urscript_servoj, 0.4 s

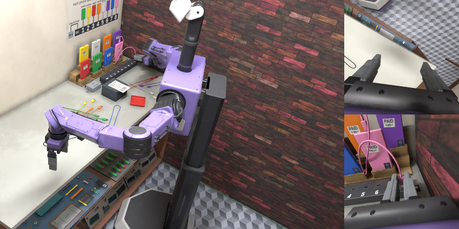R joints 73 39 -42 64 -42 93 -157, 407 -776 76, 91 -34 -25, -35 -94 2, 15. L joints 148 76 24 108 -53 -93 51, 450 420 200, 0 0 -100, 0 100 0, 94. Torso joints 824. Base. Camera 32 1331 1215, 1 -80 -59, -97 -15 18
servoj([1.2820, 0.6875, -0.7320, 1.1094, -0.7280, 1.6232, -2.7325]) # right
rq_move(214) # right
servoj([2.5806, 1.3215, 0.4133, 1.8787, -0.9312, -1.6183, 0.8916]) # left
rq_move(0) # left
set_torso([0.824])
set_base([0.000, 0.000, 0.0000])

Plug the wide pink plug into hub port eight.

servoj([1.1946, 0.7510, -0.6402, 0.9112, -0.6858, 1.5327, -2.6829]) # right
rq_move(255) # right
servoj([2.5813, 1.3209, 0.4128, 1.8807, -0.9320, -1.6192, 0.8943]) # left
set_base([0.000, 0.000, -0.0005])
